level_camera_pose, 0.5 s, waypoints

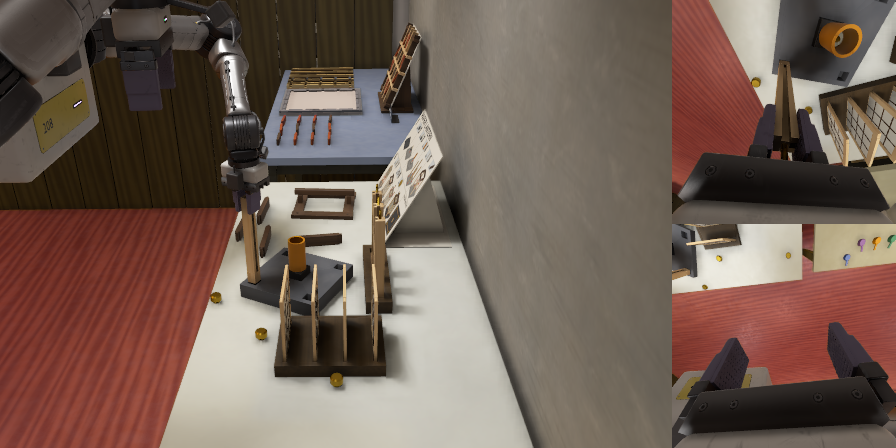R -240 211 809, 0 100 0, 7 0 -100, 94. L -210 612 1307, 0 100 -1, 88 -1 -47, 22. Base. Camera 854, -1 45 89, 100 2 0
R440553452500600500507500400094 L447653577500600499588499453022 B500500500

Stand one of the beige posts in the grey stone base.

R440553452500600500506500400094 L447656577500600500589500454010
